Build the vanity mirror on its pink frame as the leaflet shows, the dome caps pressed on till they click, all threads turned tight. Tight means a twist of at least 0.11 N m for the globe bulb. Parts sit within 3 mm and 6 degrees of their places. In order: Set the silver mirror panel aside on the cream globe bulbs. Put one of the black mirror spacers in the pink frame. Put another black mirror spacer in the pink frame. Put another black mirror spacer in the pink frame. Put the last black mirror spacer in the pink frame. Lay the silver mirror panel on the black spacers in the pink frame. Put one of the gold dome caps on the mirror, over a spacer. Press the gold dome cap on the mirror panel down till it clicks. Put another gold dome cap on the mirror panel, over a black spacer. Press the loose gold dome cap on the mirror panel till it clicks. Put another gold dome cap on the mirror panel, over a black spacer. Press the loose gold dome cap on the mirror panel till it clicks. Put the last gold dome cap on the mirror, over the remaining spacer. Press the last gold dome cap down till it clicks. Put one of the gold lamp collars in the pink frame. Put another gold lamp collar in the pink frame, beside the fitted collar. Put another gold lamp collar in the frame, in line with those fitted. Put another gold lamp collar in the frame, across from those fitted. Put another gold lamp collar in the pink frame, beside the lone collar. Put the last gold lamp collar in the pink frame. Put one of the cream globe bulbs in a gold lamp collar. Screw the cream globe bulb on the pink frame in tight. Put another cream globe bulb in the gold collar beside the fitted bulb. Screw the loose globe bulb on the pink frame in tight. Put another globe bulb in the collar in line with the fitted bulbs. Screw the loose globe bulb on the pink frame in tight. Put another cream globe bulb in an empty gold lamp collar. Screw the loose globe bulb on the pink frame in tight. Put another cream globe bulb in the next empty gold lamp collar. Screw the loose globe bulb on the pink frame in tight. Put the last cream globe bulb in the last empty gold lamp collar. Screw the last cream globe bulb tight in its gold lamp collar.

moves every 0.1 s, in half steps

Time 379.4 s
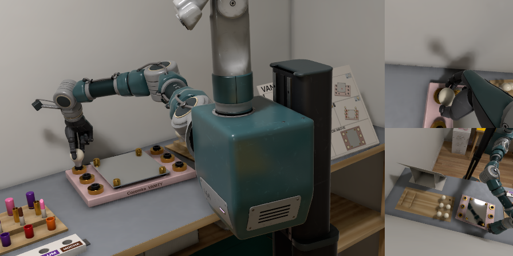C519 R401644633501597475499525597044t515517625i524576625m506576625r490540566l478539560e481578595

Rt500504500i500495500m500495500
Rt500499500i500495500m500495500
Ri500495500m500501500
Rt500506499i499498499m500498499
Rt501517497i499496499m500495498r500500498l501501498
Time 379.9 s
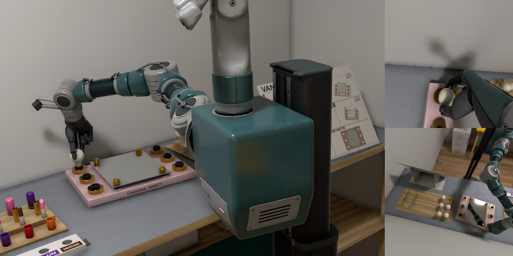C519 R401644633501597475499525597039t515518624i524571625m506573625r490540566l478539559e481578595

Rt501524495i499492498m500490497r500500497
R502498498502512500500t501518497i499492499m500492498l501500497
R502498498502532500500i499491498m500491498r500500497l501500497
R504498498500550500500t502517496r500500497
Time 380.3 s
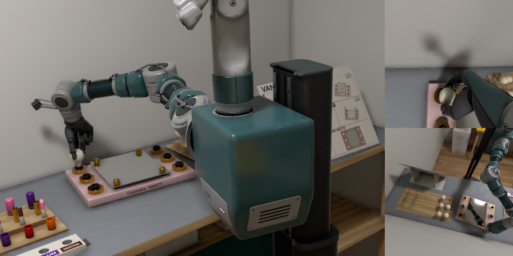C519 R400644633497597476512524596036t512520624i524570625m506572625r490540562l479539556e479579595

R504500498500562500500t504519496i499491498m500490497r500500497l500500498
R504498498500560500500t507521495i498490498m499489497r500500497l500500498
R504498498502554500500t511524494i498489497m499488496l500500498
R504498498500538500500t514524494r500501497l500501498
